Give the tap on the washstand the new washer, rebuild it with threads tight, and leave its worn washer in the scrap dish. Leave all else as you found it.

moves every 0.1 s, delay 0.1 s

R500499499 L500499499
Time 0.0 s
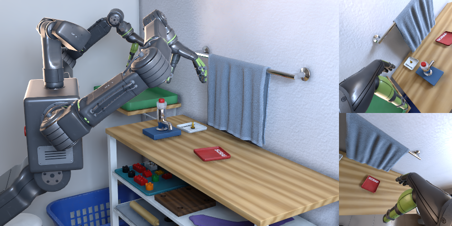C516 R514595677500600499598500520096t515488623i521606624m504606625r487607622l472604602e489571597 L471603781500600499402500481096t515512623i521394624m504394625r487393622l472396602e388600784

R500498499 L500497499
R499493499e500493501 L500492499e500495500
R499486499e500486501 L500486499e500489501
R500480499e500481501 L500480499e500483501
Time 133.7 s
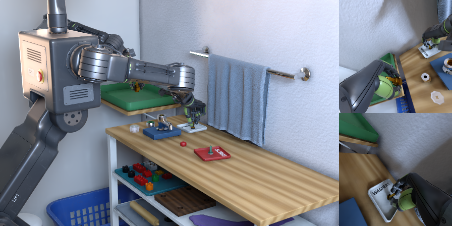C516 R526664779510598518549479585009t515533624i524557626m506556625r490540566l479539560e510596677 L465629793500600500425500434020t514471624i523435625m505436626r490457556l478458551e376564804

Rt500503500i500495500m500495500
Rt500504501i500495500m500496500
hold
Rt500502499i500498499m500499499
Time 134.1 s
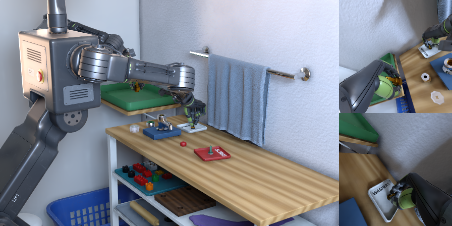C516 R526664779510598518549479585001t515536625i524553626m506551625r490540566l479539560e510596677 L465629792500600500425500434020t514471624i523435625m505436626r490457556l478458551e376564804

R500498499t501503498i499497498m500499499r500500498l500500498
R500495499t501505498i499497499m500497499r500500497
R499490499t501506499i499495499l500500497
R499482498t501505499r500500497
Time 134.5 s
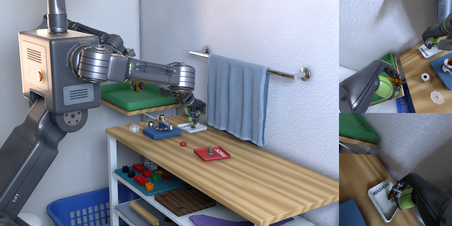C516 R526662779510598518549479585000t515537624i524552626m506549625r490540563l479539557e511595676 L465629793500600500425500434020t514471624i523435625m505436626r490457556l478458551e376564804

R497477497l500501498
R488477491499500501500r500501498
R478478485498500501500
R468479480497499502500
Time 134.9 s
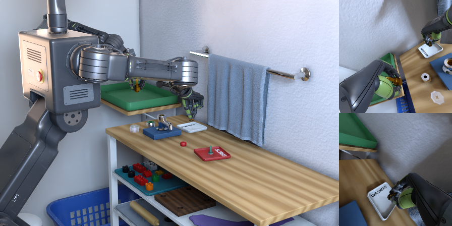C516 R521653776510598517549481585000t514537624i524551626m506549624r491541561l479540555e514589673 L465629793500600500425500434020t514471624i523435625m505436626r490457556l478458551e376564804

R463478477495498503500
R467470479494495503500
R472462484494491504500
R473466485493491504500
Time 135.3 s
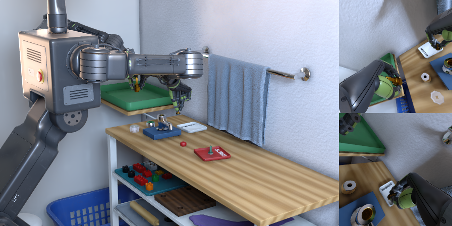C516 R506641767505599510543489590000t514537624i524551626m506549624r491541561l479540555e517579668 L465629792500600500425500434020t514471624i523435625m505436626r490457556l478458551e376564804

R470477483493493503500
R471492483494496503500
R475502486496498503500
R484509491497499502500
